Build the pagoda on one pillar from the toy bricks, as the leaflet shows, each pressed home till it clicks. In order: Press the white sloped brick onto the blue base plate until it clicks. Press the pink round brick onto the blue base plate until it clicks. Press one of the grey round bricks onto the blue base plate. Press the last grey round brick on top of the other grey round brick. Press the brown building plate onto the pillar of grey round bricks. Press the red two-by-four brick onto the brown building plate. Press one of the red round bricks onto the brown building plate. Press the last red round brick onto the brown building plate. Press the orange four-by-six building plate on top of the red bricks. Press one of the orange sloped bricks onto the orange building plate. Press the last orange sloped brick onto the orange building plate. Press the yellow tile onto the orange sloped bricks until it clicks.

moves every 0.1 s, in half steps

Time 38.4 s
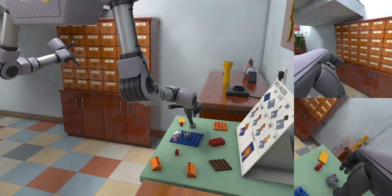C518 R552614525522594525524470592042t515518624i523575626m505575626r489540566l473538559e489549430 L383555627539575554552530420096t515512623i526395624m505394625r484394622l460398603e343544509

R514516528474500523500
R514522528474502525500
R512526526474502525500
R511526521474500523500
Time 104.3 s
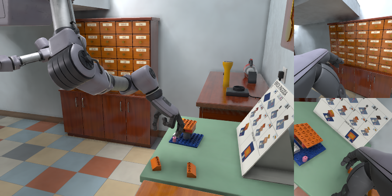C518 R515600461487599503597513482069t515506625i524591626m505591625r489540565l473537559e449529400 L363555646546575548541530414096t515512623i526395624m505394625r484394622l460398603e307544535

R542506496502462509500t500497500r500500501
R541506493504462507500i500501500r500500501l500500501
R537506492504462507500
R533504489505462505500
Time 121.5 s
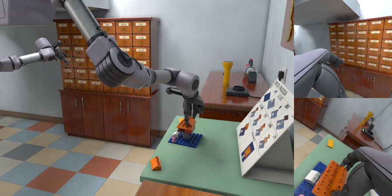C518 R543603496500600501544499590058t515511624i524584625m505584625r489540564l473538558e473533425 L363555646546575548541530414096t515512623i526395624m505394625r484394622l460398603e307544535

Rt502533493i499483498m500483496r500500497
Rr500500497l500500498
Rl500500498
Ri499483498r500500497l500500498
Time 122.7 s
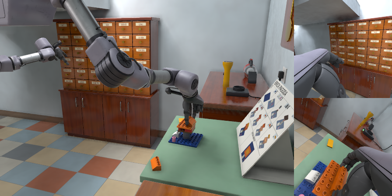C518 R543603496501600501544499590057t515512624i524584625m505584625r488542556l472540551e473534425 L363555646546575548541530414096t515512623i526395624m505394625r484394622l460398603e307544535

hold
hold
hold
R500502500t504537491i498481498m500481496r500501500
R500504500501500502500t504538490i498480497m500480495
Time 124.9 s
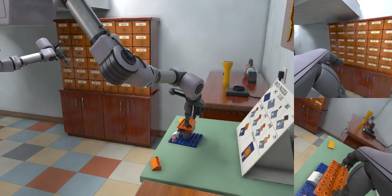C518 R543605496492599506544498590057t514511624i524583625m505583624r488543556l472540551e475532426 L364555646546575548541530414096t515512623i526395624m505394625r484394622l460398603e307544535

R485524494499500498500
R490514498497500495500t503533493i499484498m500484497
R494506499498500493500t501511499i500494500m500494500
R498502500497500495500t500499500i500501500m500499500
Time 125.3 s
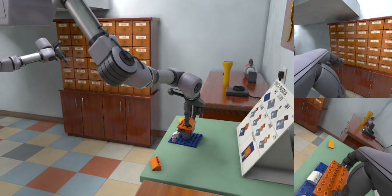C518 R543605496495600504544498590058t514511624i524584625m505584624r488543556l472540551e474533425 L363555646546575548541530414096t515512623i526395624m505394625r484394622l460398603e307544535

R500500500m500501500
hold
Rt500501500i500501500m500501500
R500496500t500498500i500503500m500502500
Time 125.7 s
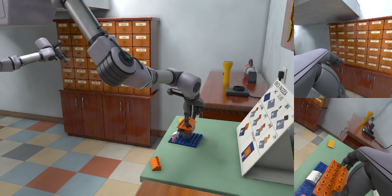C518 R543604496496600503544499590062t514509624i524586625m505586624r488543556l472540551e474533425 L363555646546575548541530414096t515512623i526395624m505394625r484394622l460398603e307544535

R500482500t501493500i501507500m500507500r500499503l500499502
R499466496t501490500i501508500m500509501r500499505l500499504
R487456476500492498500t501494500i500504500m500506501r500499505l500499504
R470458454500482498500t500499500r500499505l500499505
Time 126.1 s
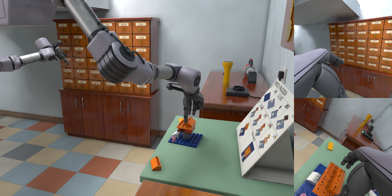C518 R542597494497600503541498591078t515500624i525593625m505594625r488542561l473539555e475529420 L363555646546575548541530414096t515512623i526395624m505394625r484394622l460398603e307544535

R453478429499478498500i500498500m500498500r500499504l500499504
R446502417500478498500r500498504l500499503
R439520411500478500500m500498500
R441524410500478500500l500500501
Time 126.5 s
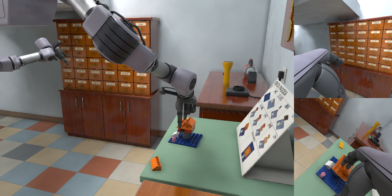C518 R530598477498600502526498597075t515502624i525591625m505592625r489540565l473538559e478513401 L363555646546575548541530414096t515512623i526395624m505394625r484394622l460398603e306544535

R441524410500478500500m500499500r500500501
R442526408500476500500
R446524415500478500500
R449522420500480500500
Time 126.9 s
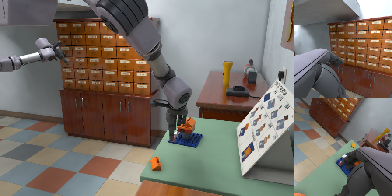C518 R519603459499600502510498599075t515502624i525591625m505592625r489540566l473538559e483495394 L363555646546575548541530414096t515512623i526395624m505394625r484394622l460398603e307544535

R449522420498480500500
R446524417498478500500
R452528427500478500500
R464530444502478500500
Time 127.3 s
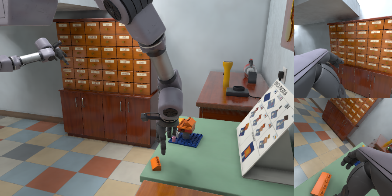C518 R509608444500600502496498600075t515502624i525591625m505592625r489540566l473538559e486488394 L363555646546575548541530414096t515512623i526395624m505394625r484394622l460398603e307544535

R477526468500482500500
R489514485
hold
hold
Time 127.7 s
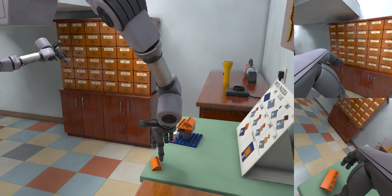C518 R507611440500600502490498599075t515502624i525591625m505591625r489540566l473538559e482492392 L363555646546575548541530414096t515512623i526395624m505394625r484394622l460398603e307544535

R500502502
R496518507
R490534514
R488548516
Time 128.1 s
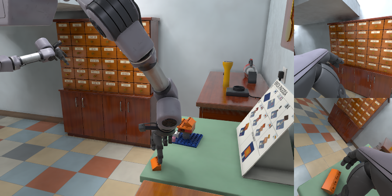C518 R505615442500600502490498599075t515502624i525591625m505591625r489540566l473538559e478498391 L363555646546575548541530414096t515512623i526395624m505394625r484394622l460398603e307544535

R490548514
R496540509
R497530503t500504500i500497500m500498500
R500518500t500507500i499494500m500495500
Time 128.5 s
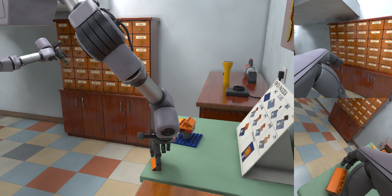C518 R504623444500600502490498599071t515503624i524590625m505591625r489540566l473538559e470510393 L363555646546575548541530414096t515512623i526395624m505394625r484394622l460398603e307544535

R500508500t500507500m500495500
Rt500507500i499494500m500495500
Rt500506500i499495500m500495500
Rt500501500i500499500m500495500
Rt501502500i500499500m500499500
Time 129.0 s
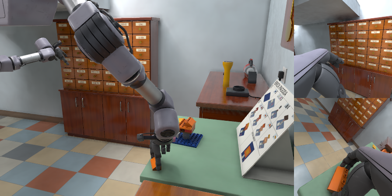C518 R504623444500600502490498599061t514509624i524584625m505585625r489540566l473538559e469511393 L363555646546575548541530414096t515512623i526395624m505394625r484394622l460398603e307544535

Rt501516499i499493500m500494499r500500498l500500499
Rt502531496i499486499m500488498r500500497l500500497
Rt503540491i498480498m500482496
Rr500500497
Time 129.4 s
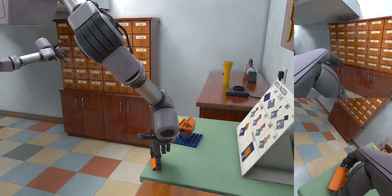C518 R504623444500600501490499599058t514511624i524584625m505584625r489540564l473538557e469511393 L363555646546575548541530414096t515512623i526395624m505394625r484394622l460398603e307544535

R502498500i498478497m500480495r500500497l500500498
R506482508500504500500l500500498
R513464522500508500500r500500497l500500498
R526452547500514500500t504538490l500501498
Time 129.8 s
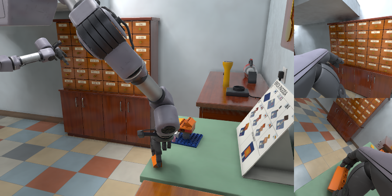C518 R506620446500600501492499600057t514512624i524584625m505584625r489540560l473538555e471507392 L363555646546575548541530414096t515512623i526395624m505394625r484394622l460398603e307544535

R539450569500518500500r500501497l500501498
R546452585500520498500
R549454588500520498500r500501498l500501498
R549454590502520499500
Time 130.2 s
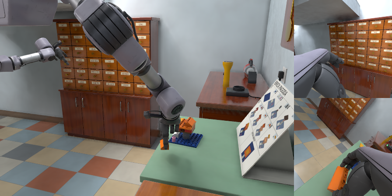C518 R515610461501600501505499600057t514512624i524584625m505584625r488541557l473539553e474507394 L363555646546575548541530414096t515512623i526395624m505394625r484394622l460398603e307544535

R550454590502522500500
R551456588500522500500r500501499l500501499
R549456588500520498500
R549456588500520498500
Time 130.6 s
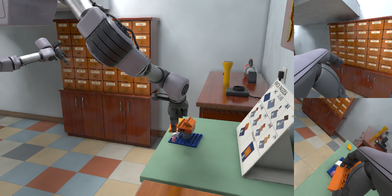C518 R525601479501600501520499598057t514512624i524584625m505584625r488542556l472540551e474515400 L363555646546575548541531414096t515512623i526395624m505394625r484394622l460398603e307544535

R551456586500520498500
R547462579500520498500
R539474569500520498500
R525492549500520498500
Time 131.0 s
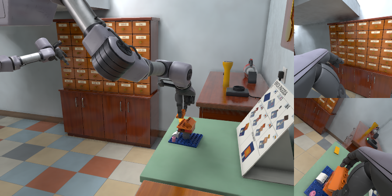C518 R535593496502600501533498594057t514512624i524584625m505584625r488542556l472540551e474527413 L363555646546575548541531414096t515512623i526395624m505394625r484394622l460398603e307544535

R513508530500520500500
R505516512500514500500
R503516503500508498500
R502512499
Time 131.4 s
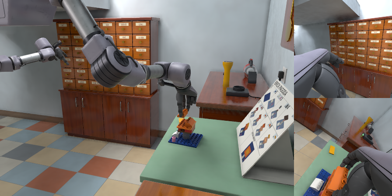C518 R537595499502600501543498590057t514512624i524584625m505584625r488542556l472540551e471532420 L363555646546575548541531414096t515512623i526395624m505394625r484394622l460398603e307544535

hold
hold
hold
R500506498501500502500
R503514497502500507500
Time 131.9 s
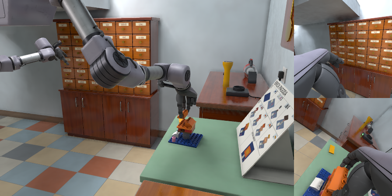C518 R537596499502600502543498590057t514512624i524584625m505584625r488542556l472540551e470533420 L363555646546575548541530414096t515512623i526395624m505394625r484394622l460398603e307544535

R503520497
R502522499
R500524498
R500520498
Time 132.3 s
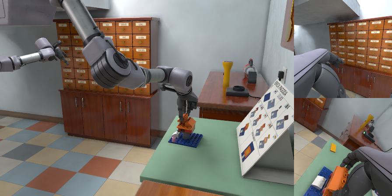C518 R537601499499600503543498590057t514512624i524584625m505584625r488542556l472540551e470534422 L363555646546575548541530414096t515512623i526395624m505394625r484394622l460398603e307544535

hold
R500504500
hold
hold
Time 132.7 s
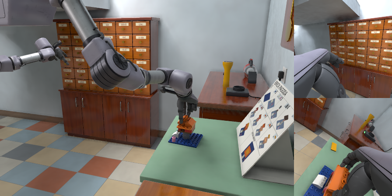C518 R537602499500600503543498590057t514512624i524584625m505584625r488542556l472540551e470534423 L363555646546575548541530414096t515512623i526395624m505394625r484394622l460398603e307544535

R502502500t505538490m500481496r500501500
R502504499500502502500
R502504500
R502504500
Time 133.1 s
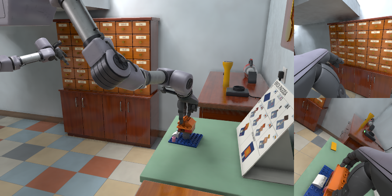C518 R538603499499600502544498590057t515512624i524584625m505584625r488543556l472540551e470535423 L363555646546575548541530414096t515512623i526395624m505394625r484394622l460398603e307544535

R502504500
R502504500
R500504502
hold
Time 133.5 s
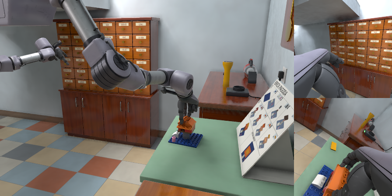C518 R538603499499600502544499590057t515512624i524584625m505584625r488543556l472540551e470535424 L363555646546575548541530414096t515512623i526395624m505394625r484394622l460398603e307544535

R496502499
R495502497
R497502495
R501504496
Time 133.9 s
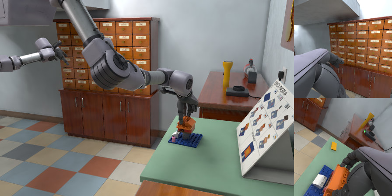C518 R537603499499600502544498590057t515512624i524584625m505584625r488543556l472540551e469535423 L363555646546575548541530414096t515512623i526395624m505394625r484394622l460398603e307544535

R504504499
R503502503
R500506502499500498500
R494512501497500495500
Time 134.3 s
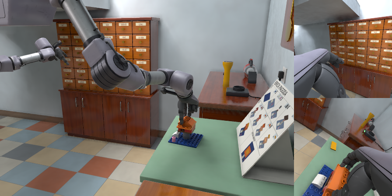C518 R538604499500600502544498590057t515512624i524584625m505584625r488543556l472540551e470535424 L363555646546575548541530414096t515512623i526395624m505394625r484394622l460398603e307544535

R490518498498500493500
R489522495497500495500
R489526495497500495500
R487530493497500495500
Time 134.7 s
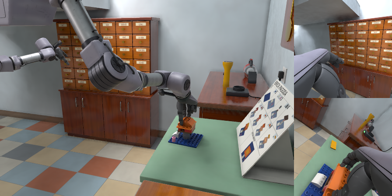C518 R538604499505600501544497590057t515511624i524583625m505584625r488543556l472540551e467537424 L363555646546575548541530414096t515512623i526395624m505394625r484394622l460398603e307544535

R485532492495500495500
R483536492
hold
R486536489498500501500
hold
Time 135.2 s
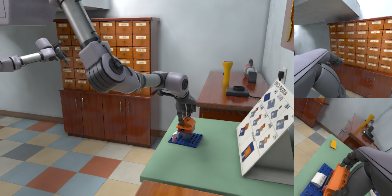C518 R538605499508600499544498590057t515511624i524583625m505583625r488543556l472540551e465538425 L364555646546575548541530414096t515512623i526395624m505394625r484394622l460398603e307544535

hold
R492524492501500504500
R497514497502500509500t502530494i499485498m500486497
R500506498502500509500t501510499i500495500m500495499
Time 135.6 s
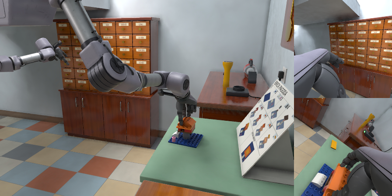C518 R538605499504600500544498590057t515511624i524583625m505583625r488543556l472540551e467537425 L363555646546575548541530414096t515512623i526395624m505394625r484394622l460398603e307544535

R502500500502500507500t500499500i500501500m500500501
Rm500501500
R500500500t500499500i500501500
Rm500501500
R500496500t500498500i500503500m500503500
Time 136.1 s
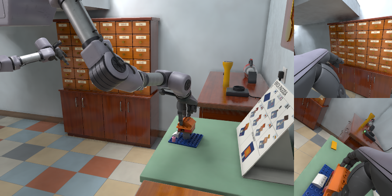C518 R538604499502600501544498590062t515508624i524585625m505585625r488543556l472540551e468536425 L363555646546575548541530414096t515512623i526395624m505394625r484394622l460398603e307544535

R500482500t500494500i501507500m500507500r500499503l500499502
R500464500t501491500i501509500m500509500r500499505l500499504
R502448500t501495500i500505500m500505500r500499505l500499504
R502444500i500501500m500501500r500499505l500499505
